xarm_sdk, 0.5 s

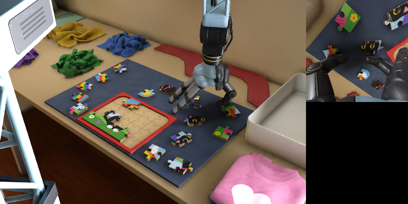R 581 -404 814, -1 3 -100, -26 97 3, 47, tips 0 -37 158, 30 121 161, 0 34 160, -30 125 157. Camera -423 -435 1520, 81 18 -56, 19 -98 -4
arm.set_servo_cartesian([581.2, -403.7, 813.7, 178.4, -0.2, -165.2])
arm.set_gripper_position(265)
arm.move_thumb(0.0, -36.7, 158.2)
arm.move_index(30.3, 120.5, 160.7)
arm.move_middle(0.0, 34.1, 160.3)
arm.move_ring(-30.3, 124.6, 156.8)

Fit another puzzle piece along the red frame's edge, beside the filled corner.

arm.set_servo_cartesian([621.0, -478.1, 801.8, 178.9, 0.1, -153.0])
arm.set_gripper_position(267)
arm.move_thumb(0.0, -36.3, 158.3)
arm.move_index(30.3, 124.3, 157.0)
arm.move_middle(0.0, 34.0, 160.2)
arm.move_ring(-30.3, 124.7, 156.8)
